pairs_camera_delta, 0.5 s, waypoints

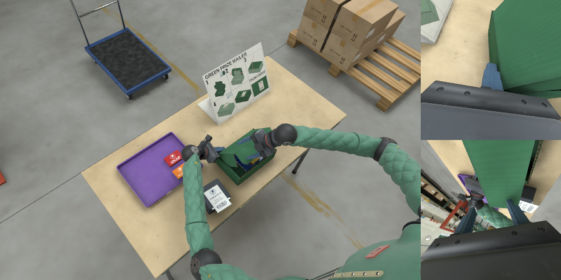R 154 44 1354, -70 32 64, 51 85 14, 68. L 62 48 1555, 73 -8 67, 50 74 -46, 0. Base. Camera 1393, 3 -54 -84

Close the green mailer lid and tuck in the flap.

R: position x=+6 y=+33 z=+34 rotation rx=+0.1 ry=-0.1 rz=+0.1 grip=-16 | L: position x=+0 y=+0 z=+0 grip=+1 | base forward=+0 left=+0 turn_left=+0.0
